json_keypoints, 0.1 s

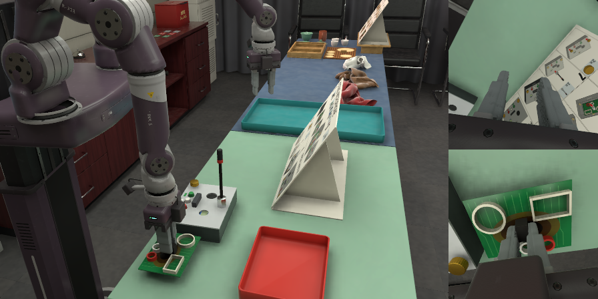R 301 -224 852, 1 0 -100, -13 -99 0, 15. L 480 296 1052, 0 0 -100, 95 32 0, 39. Base. Camera 558 -917 1451, -15 88 -45, 99 15 -3
{"right": {"points": [299.6, -224.4, 971.5, 303.1, -207.0, 851.6, 298.5, -241.4, 851.5]}, "left": {"points": [480.0, 295.9, 1171.9, 508.1, 306.0, 1051.9, 451.8, 286.9, 1051.9]}, "base": [0.0, 0.0, 0.000]}

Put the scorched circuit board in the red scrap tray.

{"right": {"points": [309.2, -224.8, 1010.0, 310.2, -214.4, 890.0, 307.5, -234.2, 890.0]}, "left": {"points": [479.5, 296.2, 1172.1, 507.6, 306.1, 1052.1, 451.3, 287.1, 1052.1]}, "base": [0.1, -0.1, 0.000]}
